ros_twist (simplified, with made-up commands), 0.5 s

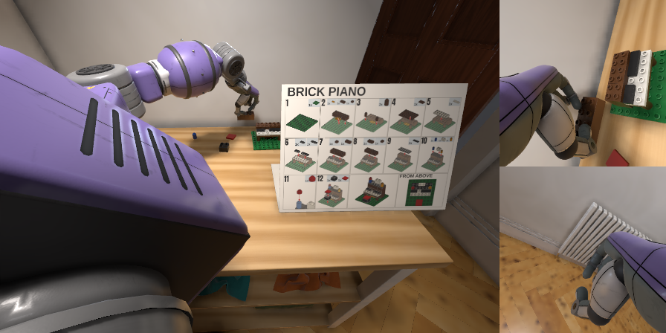R 454 -490 327, 0 0 -100, 76 -65 1, 7, tips 17 31 107, 18 63 108, 6 44 74, -10 40 66. L 486 654 95, -9 25 -96, -95 -31 1, 16, tips 17 -26 106, 17 -68 108, 6 -45 63, -10 -43 56. Base. Head 60 40. Camera 171 74 392, 38 66 -64, 87 -50 0

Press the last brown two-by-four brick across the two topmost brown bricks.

right_twist: {linear: {x: 0.000, y: 0.000, z: 0.000}, angular: {x: 0.00, y: 0.00, z: 0.00}}
right_gripper: {position: 0.006}
right_thumb: {thumb_x: 0.000, thumb_y: 0.000, thumb_z: 0.000}
right_index: {index_x: 0.000, index_y: 0.000, index_z: 0.000}
right_middle: {middle_x: 0.000, middle_y: 0.000, middle_z: 0.000}
right_ring: {ring_x: 0.000, ring_y: 0.000, ring_z: 0.000}
left_twist: {linear: {x: 0.095, y: -0.073, z: -0.031}, angular: {x: 0.00, y: -0.01, z: 0.02}}
left_gripper: {position: 0.000}
left_thumb: {thumb_x: 0.000, thumb_y: 0.000, thumb_z: 0.000}
left_index: {index_x: 0.000, index_y: 0.000, index_z: 0.000}
left_middle: {middle_x: 0.000, middle_y: 0.000, middle_z: 0.000}
left_ring: {ring_x: 0.000, ring_y: 0.000, ring_z: 0.000}
cmd_vel: {linear: {x: 0.000, y: 0.000}, angular: {z: 0.000}}
head: {pan: 0.00, tilt: 0.00}
